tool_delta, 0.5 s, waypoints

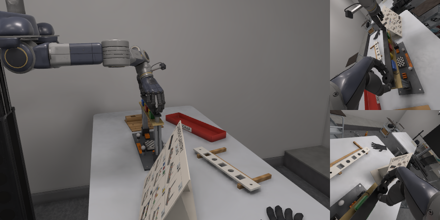R -42 316 1079, 0 100 0, 51 0 -86, 30, tips 16 22 125, 24 68 126, 6 67 126, -10 40 66, -21 39 60. L -129 315 1418, 0 100 1, -51 0 86, 31, tips 15 -23 125, 24 -68 126, 6 -69 125, -10 -40 66, -21 -39 60. Base. Camera 1340, -1 29 96, 100 2 0

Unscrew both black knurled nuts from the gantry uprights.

R500500500500500433483t500515497i499492498m500495497r500500495l501500497 L500500500500501433482t502487497i499507498m500507499r500500495l501499495 B500500500
